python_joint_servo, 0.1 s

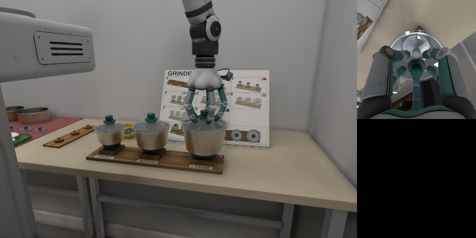R joints 36 39 113 -1 28 153, 447 -283 158, 0 -1 -100, -99 14 0, 53, tips 0 -35 146, 32 -11 146, 20 28 146, -20 27 146, -33 -10 146. Torso joints 834. Base. Camera -237 -368 346, 93 23 -27, 24 -97 -1
arm.servo_j([0.629, 0.688, 1.968, -0.012, 0.483, 2.663])
arm.gripper.move(0.053)
arm.move_thumb(0.000, -0.035, 0.146)
arm.move_index(0.032, -0.011, 0.146)
arm.move_middle(0.020, 0.028, 0.146)
arm.move_ring(-0.020, 0.027, 0.146)
arm.move_little(-0.033, -0.010, 0.146)
torso.move(0.834)
base.move(0.000, 0.000, 0.000)

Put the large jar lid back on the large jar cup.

arm.gripper.move(0.057)
arm.move_thumb(0.000, -0.037, 0.146)
arm.move_index(0.035, -0.012, 0.146)
arm.move_middle(0.021, 0.030, 0.146)
arm.move_ring(-0.022, 0.030, 0.146)
arm.move_little(-0.034, -0.011, 0.146)
